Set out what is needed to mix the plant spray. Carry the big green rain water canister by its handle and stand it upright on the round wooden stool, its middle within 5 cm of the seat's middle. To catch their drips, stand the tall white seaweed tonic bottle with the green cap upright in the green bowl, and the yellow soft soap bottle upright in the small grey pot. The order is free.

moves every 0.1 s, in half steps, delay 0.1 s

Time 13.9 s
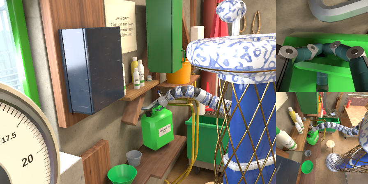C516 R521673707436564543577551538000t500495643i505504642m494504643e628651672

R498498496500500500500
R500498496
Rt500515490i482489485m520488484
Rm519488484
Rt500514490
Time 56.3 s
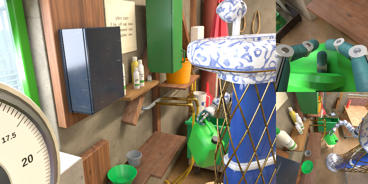C516 R605689660427562470509552585013t500485647i512507647m488507646e706671646

hold
hold
hold
hold
hold
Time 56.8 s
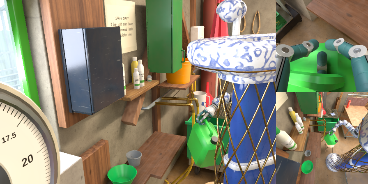C516 R605689660427562470509552585014t500485647i512507647m487508646e706671646

hold
hold
Rm504496499
hold
hold
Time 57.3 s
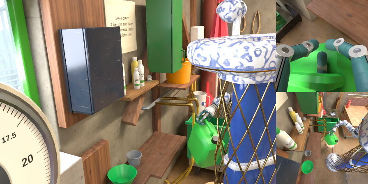C516 R605689660427562470509552585014t500485647i512507647m486508647e706671646

Rm505496498
hold
hold
hold
hold
